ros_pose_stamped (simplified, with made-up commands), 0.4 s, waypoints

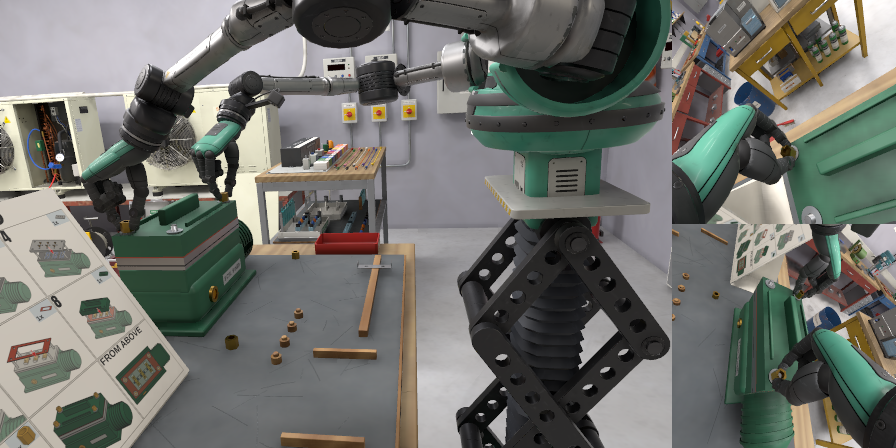R 578 -18 198, 0 -1 -100, 47 89 -1, 2, tips 15 35 124, 16 60 125, 6 45 63, -11 43 56, -22 42 51. L 661 186 195, 0 0 -100, -100 -5 0, 4, tips 13 -33 124, 17 -58 125, 7 -45 62, -10 -42 56, -22 -42 51. Base. Camera 213 852 374, 16 -95 -27, -99 -15 -6
right_pose: {position: {x: 0.5781, y: -0.0179, z: 0.1978}, orientation: {x: 0.240, y: 0.971, z: -0.005, w: 0.000}}
right_gripper: {position: 0.0025}
right_thumb: {thumb_x: 0.0151, thumb_y: 0.0346, thumb_z: 0.1241}
right_index: {index_x: 0.0159, index_y: 0.0596, index_z: 0.1251}
right_middle: {middle_x: 0.0063, middle_y: 0.0447, middle_z: 0.0632}
right_ring: {ring_x: -0.0105, ring_y: 0.0425, ring_z: 0.0557}
right_little: {little_x: -0.0220, little_y: 0.0420, little_z: 0.0508}
left_pose: {position: {x: 0.6609, y: 0.1858, z: 0.1947}, orientation: {x: 0.726, y: -0.688, z: -0.001, w: 0.001}}
left_gripper: {position: 0.0037}
left_thumb: {thumb_x: 0.0129, thumb_y: -0.0329, thumb_z: 0.1235}
left_index: {index_x: 0.0166, index_y: -0.0577, index_z: 0.1249}
left_middle: {middle_x: 0.0067, middle_y: -0.0455, middle_z: 0.0624}
left_ring: {ring_x: -0.0100, ring_y: -0.0419, ring_z: 0.0560}
left_little: {little_x: -0.0219, little_y: -0.0418, little_z: 0.0507}
base: {forward: 0.0000, left: 0.0000, turn_left: 0.000}

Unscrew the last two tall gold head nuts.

right_pose: {position: {x: 0.5784, y: -0.0179, z: 0.1983}, orientation: {x: 0.240, y: 0.971, z: -0.006, w: 0.000}}
right_gripper: {position: 0.0046}
right_thumb: {thumb_x: 0.0149, thumb_y: 0.0335, thumb_z: 0.1242}
right_index: {index_x: 0.0159, index_y: 0.0607, index_z: 0.1253}
right_middle: {middle_x: 0.0062, middle_y: 0.0448, middle_z: 0.0632}
right_ring: {ring_x: -0.0095, ring_y: 0.0425, ring_z: 0.0557}
right_little: {little_x: -0.0216, little_y: 0.0420, little_z: 0.0507}
left_pose: {position: {x: 0.6610, y: 0.1854, z: 0.1942}, orientation: {x: 0.725, y: -0.689, z: -0.001, w: 0.002}}
left_gripper: {position: 0.0057}
left_thumb: {thumb_x: 0.0119, thumb_y: -0.0317, thumb_z: 0.1236}
left_index: {index_x: 0.0169, index_y: -0.0602, index_z: 0.1253}
left_middle: {middle_x: 0.0067, middle_y: -0.0447, middle_z: 0.0632}
left_ring: {ring_x: -0.0105, ring_y: -0.0414, ring_z: 0.0567}
left_little: {little_x: -0.0219, little_y: -0.0408, little_z: 0.0517}
base: {forward: -0.0001, left: 0.0001, turn_left: 0.000}
